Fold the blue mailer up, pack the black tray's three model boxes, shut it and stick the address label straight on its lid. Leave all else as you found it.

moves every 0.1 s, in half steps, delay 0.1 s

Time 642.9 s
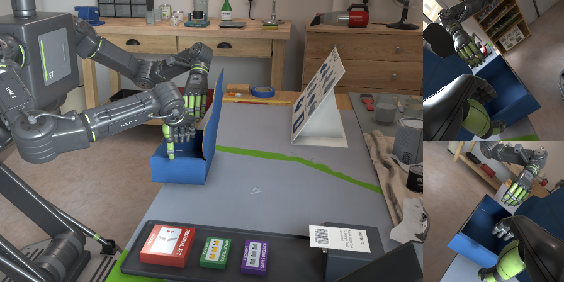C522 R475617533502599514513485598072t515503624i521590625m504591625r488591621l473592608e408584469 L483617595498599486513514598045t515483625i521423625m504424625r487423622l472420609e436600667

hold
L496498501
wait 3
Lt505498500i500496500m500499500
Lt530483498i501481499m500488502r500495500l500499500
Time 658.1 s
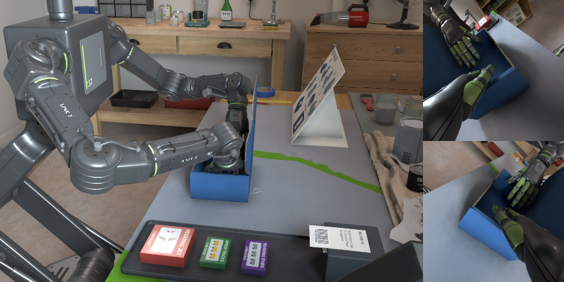C522 R506638509500600500513500599030t557603575i527643597m504653602r483642601l461621588e443587444 L515638573500600500512500599029t556397575i526359601m505346602r482356598l460377585e463603641

R498448500e502456500 L498448500t501500499e504454499
R498454500e502458501 L498454500t499499499e501458498
R498458500e500460502 L498458500e501458498
R498458500e500458502 L498458500t499500500e501458498
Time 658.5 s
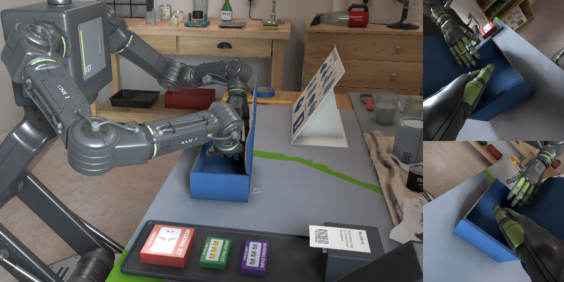C522 R506627509500600500513500599030t556604574i527643597m504653602r483642601l461621588e443577444 L515627573500600500512500599028t556396574i526359601m505346602r482356598l460377585e464594641

R498462500r500499500e500460502 L498464500t501500500e501458496
R498476500r500503496e501470504 L498478500t500501500e499470496
hold
hold
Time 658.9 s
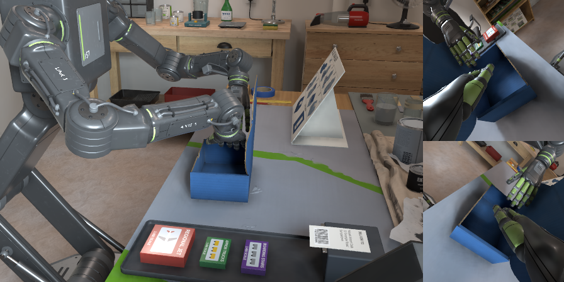C522 R507620509500600500513500599030t556604574i527643597m504653602r483640603l461621588e443569444 L515620573500600500512500599028t556396574i526359601m505346602r482356598l460377585e463585641

hold
Lt499499500
hold
R490494482 L493486522496494501500t500499500
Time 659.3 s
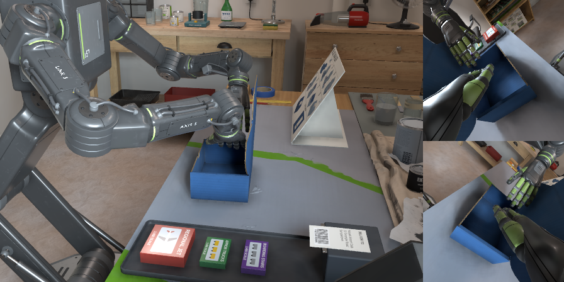C522 R506620509500600500513500599030t556604574i527643597m504653602r483642601l461621588e443569444 L515620573500600500512500599028t555396574i526359600m505346602r482356598l460377585e463585641

R472488449 L482470562490482500500t501500500
R457482424 L477462586485472499500
R452480417 L480462587485468499500
R454486418 L491470576487466499500
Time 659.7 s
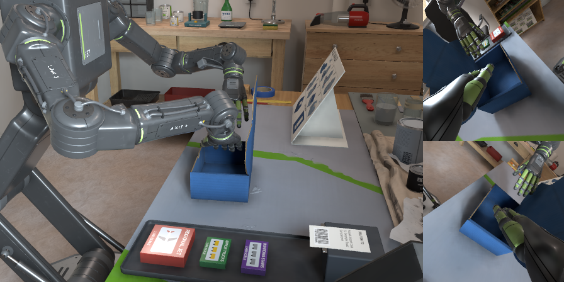C522 R502618499500600500513500599029t556604574i527643597m504653602r483642601l461621588e436566438 L512615583501600493500507600028t556396574i526359600m505346602r482356598l460377585e455584652

R454496418 L505476565490464500500
R452506421 L511480555492464500500
R451514423 L513482554494464499500
R448518426 L508484541496472499500
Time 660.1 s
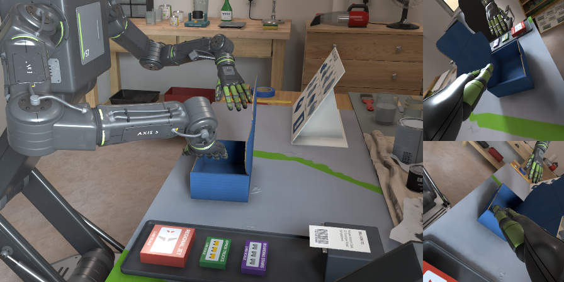C522 R491618481501600500513500599029t556604574i527643597m504653602r483642601l461621588e423561429 L512610598504599486474515595028t556396574i526359600m505346602r482356598l460377585e444581664

R445520425500502500500l500499500 L503490520498486499500
R447522424
R449524424l500499500 L498500500
R459518442l499504495
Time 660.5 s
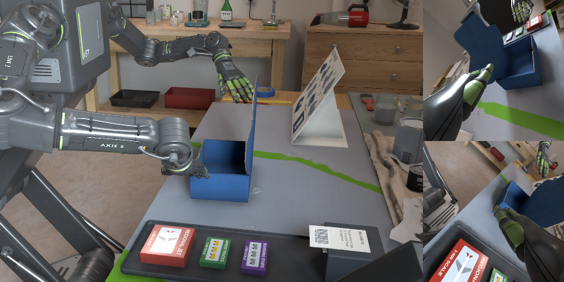C522 R480622465501600500514500599029t556604574i527643597m504653602r483642601l461619590e410556424 L514608603507598484462518591028t556396574i526359600m505346602r482356598l460377585e439579668

R479506474r500499500
Rr499503496
R499498502
hold
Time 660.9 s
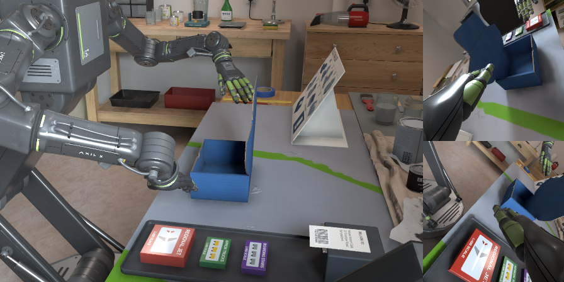C522 R475625457501600500514500599029t556604574i527643597m504653602r483640603l461620589e405553423 L514608603507598484462517591028t556396574i526359600m505346602r482356598l460377585e439579668

hold
Rr500503496
R497496503
hold
hold
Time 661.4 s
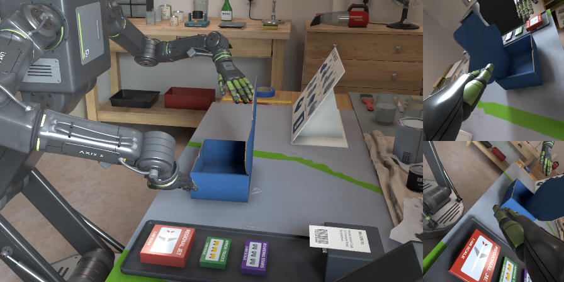C522 R475625457500600500514500599029t556604574i527643597m504653602r483642601l461621588e405553423 L514608603507599484462517591028t556396574i526359600m505346602r482356598l460377585e439579668

hold
Rt504498500r500501498l500500499
Rt524479509i498496503m500497502
Rt529447526i496492507m500492505r501499499l502501499
Rt508415538i495489508m500483506r503494502l504504496
Rt464400531i496491506m500483503r504492501l507504495
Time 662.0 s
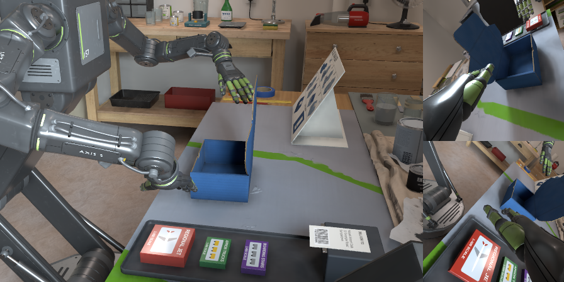C522 R475625457500600500514500599058t583569592i524637602m504647606r484639604l462619590e405553423 L514608603507599484462517591028t556396574i526359600m505346602r482356598l460377585e439579668

Rt435413508m500490500r503491500l506505494
Rt445447493m500495499r502498498
Rt470475489r501500499
R498498500500502500500t494491492
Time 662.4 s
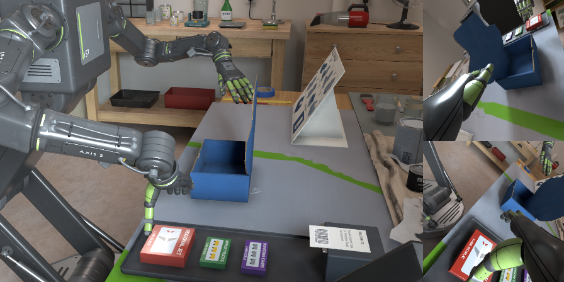C522 R475625457500600500514500599096t521469612i521630607m504631608r487631605l469623586e405553423 L514608603507599484462517591028t556396574i526359600m505346602r482356598l460377585e439579668

Rt495497496 Li501496496
Rt498499498 Lt505504502i500499499m500501501
Lt520523514i498510510m500506506r501503503l500500501
Lt520552533i496522519m499521516r502513512l502502503
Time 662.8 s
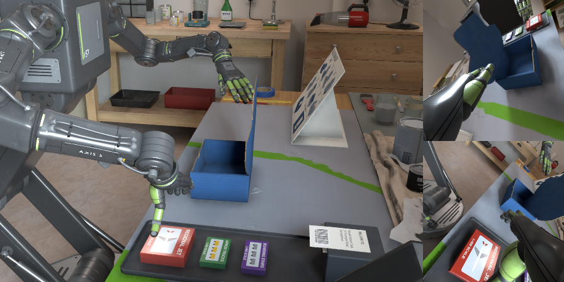C522 R475625457500600500514500599096t515464606i521630607m504631608r488631605l470623586e405553423 L514608603507599484462517591031t559398576i527358599m505347603r482356598l460377585e439579668

Lt494578544i495531521m499532518r504523518l506508509
Lt449589536i497522513m500536515r504529518l509514514
Lt446564518r503517509l509517514
Lt460534502i499507503m500513503r501514505l506510508
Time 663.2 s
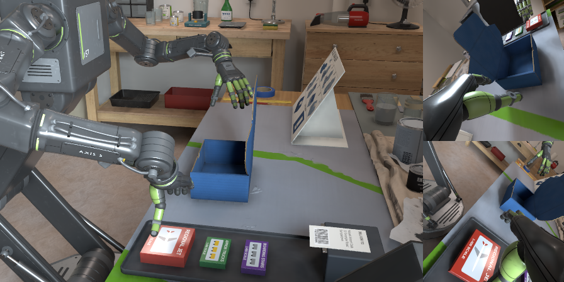C522 R475625457500600500514500599096t515464606i521630607m504631608r488631605l470623586e405553423 L514608603507599484462517591077t557476622i522388621m504380623r486379616l466385594e439579668

Lt484515497
Lt492506498l501501501
hold
R499502502t500503504i500495505m500495505r500494505l502495506
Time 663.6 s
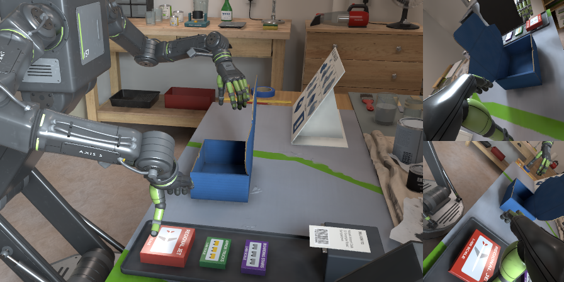C522 R475625457500600500514500599096t515464606i521630607m504631608r488631605l470623586e405553423 L514608603507599484462517591096t517511623i521394624m504393625r487393621l472395602e439579668

R498526500500504500500t500511509i500489509m500489509r500489509e504502501
R496552501500508500500t500507506i500498501m500499500r500495504l501498502
R496554501500506500500t500499500i500496503m500497503r500497502l500498502
R496546501500504500500t500500501i500496503m500496503r500497502
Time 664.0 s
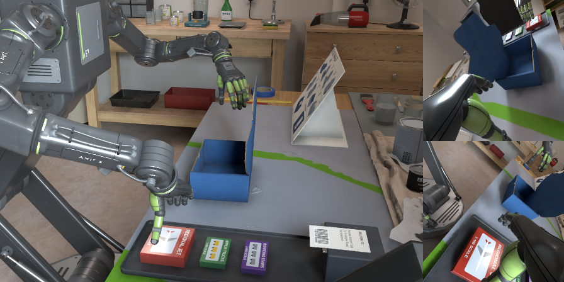C522 R475630457500600500517500598096t515471613i521623613m504623614r488623612l472618592e406554423 L514608603507599484462517591096t515512623i521394624m504393625r487393621l472396602e439579668

R498538500t500501501i500496504m500495504l500499501
R499534502t500504502i500497502m500496502
R499520502t500504502
Rt500504502i500496502m500498501
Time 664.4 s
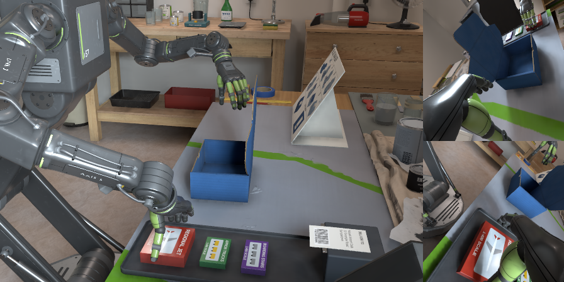C522 R474640457500600500519500598096t515472614i521620616m504620617r488620613l472616593e407559425 L514608603507599484462517591096t515512623i521394624m504393625r487393621l472396602e439579668

R498498500t500512506i500492504m500495502
Rt500502501i500496503m500496503r500495503l500496504
R498498500t500509505i500491506m500490507r500488507l500488509
Rt500506504i500491505m500490506r500488507
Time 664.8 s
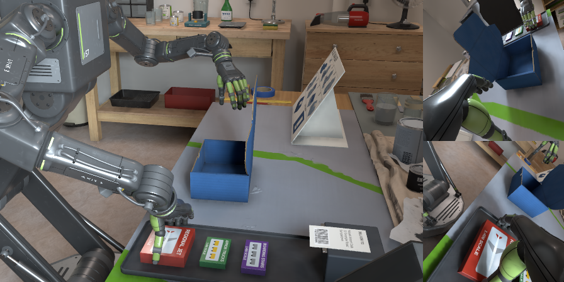C522 R474641457500600500519500598096t515481618i521613619m504616619r488619614l472615594e407559425 L514608603507599484462517591096t515512623i521394624m504393625r487393621l472396602e439579668

Rt500507504i500488505m500488504r500489505l500490506
Rt500497498i500498501m500500499r500495502l500497502
Rt500509501i500494501m500500499
Rt500521504i500490503m500498500r500497501
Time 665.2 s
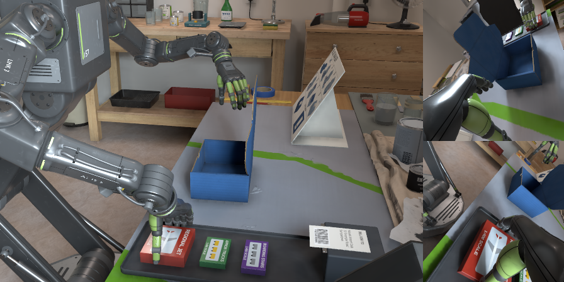C522 R474641458500600500519500598096t515482620i521607623m504606624r488605621l472603603e407559425 L514608603507599484462517591096t515512623i521394624m504393625r487393621l472396602e439579668

Rt501524505i500487503m500494501
Ri500486504m500492502r500495501l501499501
Rt500523504i499483505l501498501
hold
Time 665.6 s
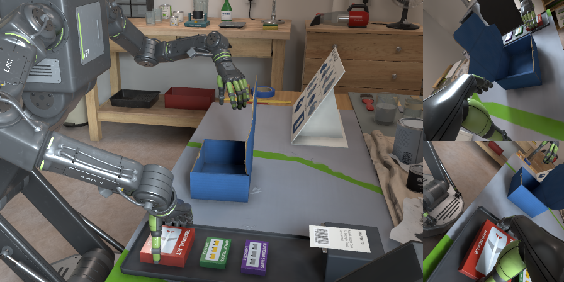C522 R474641457500600500519500598096t515487621i521606623m504606624r488606622l472603603e407559425 L514608603507599484462517591096t515512623i521394624m504393625r487393621l472396602e439579668

hold
hold
hold
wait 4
R498484500
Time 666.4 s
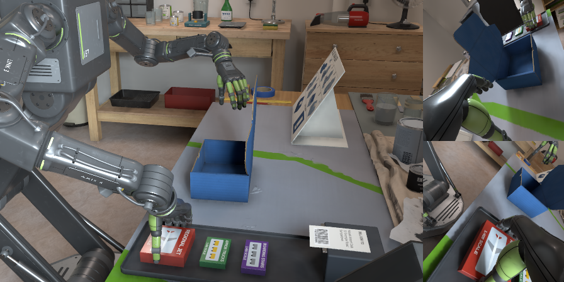C522 R474641457500600501519499598096t515486621i521607624m504605625r488605622l473600605e407559425 L514608603507599484462517591096t515512623i521394624m504393625r487393621l472396602e439579668

R502462501
R520436506
R538418512
R545418524
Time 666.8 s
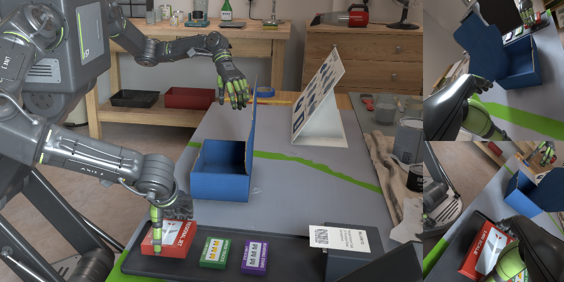C522 R476633458500600500519500598096t516486621i521607624m504605625r488605622l473600605e407557424 L514608603507599484462517591096t515512623i521394624m504393625r487393621l472396602e439579668

R544430539
R537456561498498500500t499524503i500484504r500495501
R532476585
R527490598500498500500e550520519
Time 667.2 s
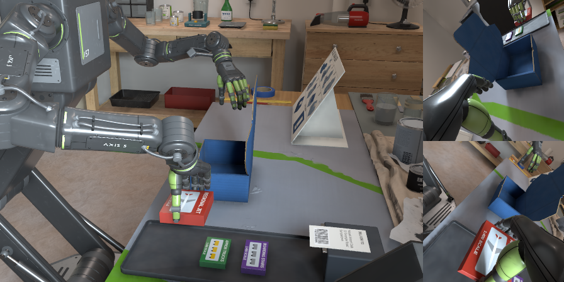C522 R487619469500600499518501598096t515487621i521607624m504605625r488605622l473600605e416558426 L514608603507599484462517591096t515512623i521394624m504393625r487393621l472396602e439579668

R526494601
R524496601500498500500
R525496605
R524496603501498498500t498522503
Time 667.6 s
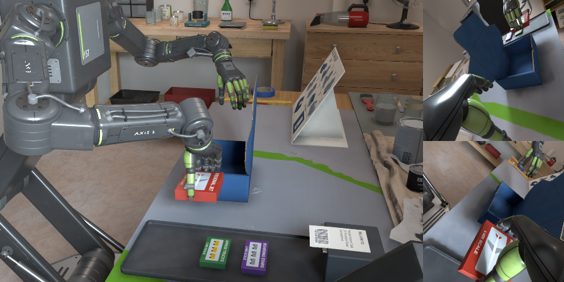C522 R492618488500600499517501599096t516487622i521607624m504605625r488605621l473600605e425562430 L514608603507599484462517591096t515512623i521394624m504393625r487393621l472396602e439579668

R526496601501498498500
R524498601500498500500t496520502i500481505m501491501r501492502
R524496601500498500500e566516554
R526496603e563514559
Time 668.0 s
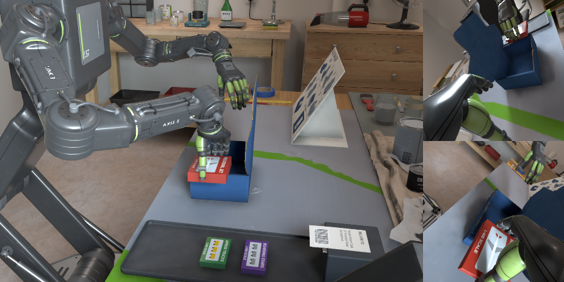C522 R498618510500600500516500599096t516488623i521608623m504607625r488606621l473600605e438568440 L514608603507599484462517591096t515512623i521394624m504393625r487393621l472396602e439579668

R526496601501498498500e560512564
R524496601
R525500595500498498500
R517518572
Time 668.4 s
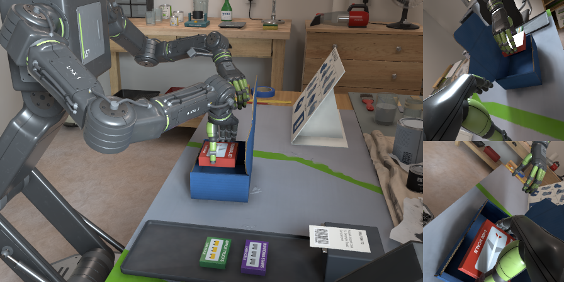C522 R504618533500600500514500599096t516488623i521609623m505607624r488606621l473600605e451571454 L514608604507599484462517591096t515512623i521394624m504393625r487393621l472396602e439579668

R511538545
R503558520502500500500
R499568504t496519501
R497570497
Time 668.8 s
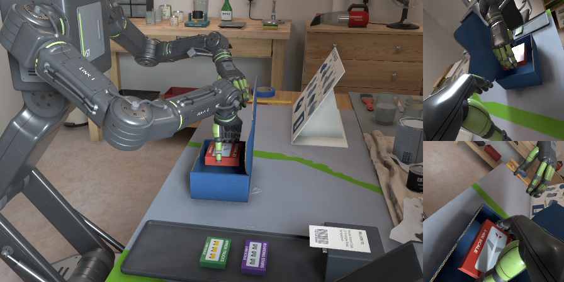C522 R507628544500600500514500599096t516488623i521609623m505607624r488607621l473600605e455577465 L514608604507598484462517591096t515512623i521394624m504393625r487393621l472396602e439579668

R498562499
R498546499
R498530499
hold
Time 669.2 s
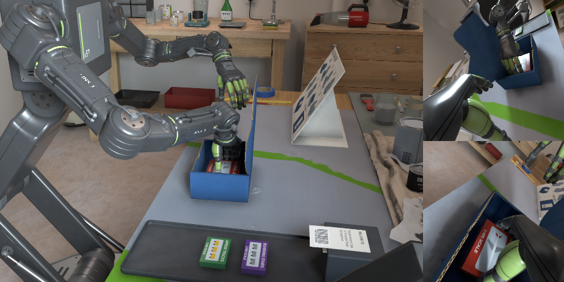C522 R507640544500600500514500599096t515489623i521609623m505607624r488607621l473600605e454581468 L514608604507598484462517591096t515512623i521394624m504393625r487393621l472396602e439579668

R498506499
hold
hold
Rt497513502i499485505m500493502r500493502l500501500 L500498498
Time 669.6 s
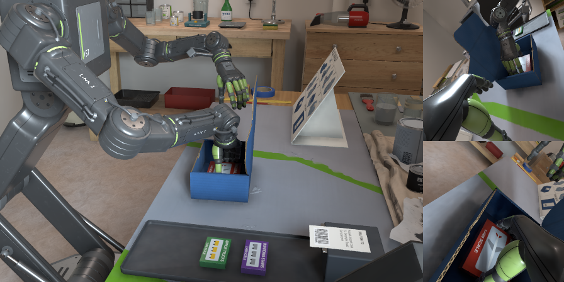C522 R507640544500600499514501599096t515489623i521609623m505607624r488607621l473600605e454581468 L514608604507598484462517591096t515512623i521394624m504393625r487393621l472396602e439579668

Rt499504501i500495502m500497501r500498501
Rt500499500i500501500m500501500r500501500
Rt500498499i500502498m500503497r500503498l500502499
Rt500498499i500507496m500505496r500505497l500504498
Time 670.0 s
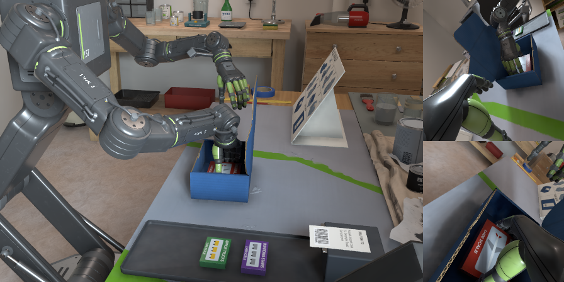C522 R507641544500600499513501599096t516484622i521611622m505608625r488608621l473601604e454581468 L514608604507598484462517591096t515512623i521394624m504393625r487393621l472396602e439580668

Rt499490494i500511492m500511492r500509495l501509494
Rt499489493i500512491m500507496
Rt499494496i500507494m499503499
R498492499t501501500i500496502l499504497
